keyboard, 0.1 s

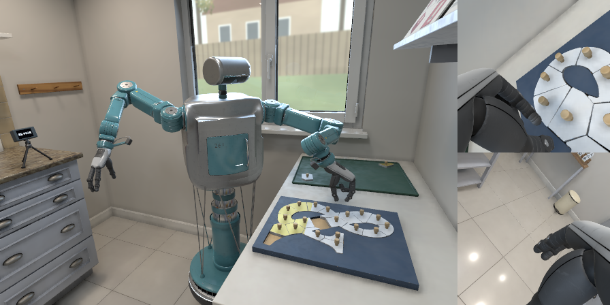R -524 405 1017, -1 100 5, -23 5 -97, 96, tips 15 -12 123, 21 106 124, 4 106 125. L 388 448 880, 0 100 0, -97 0 23, 9, tips 15 -30 125, 15 -64 125, 6 -44 74. Base. Camera 527, -1 28 96, 100 4 0

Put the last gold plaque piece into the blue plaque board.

L> d16 r1 w18 x1
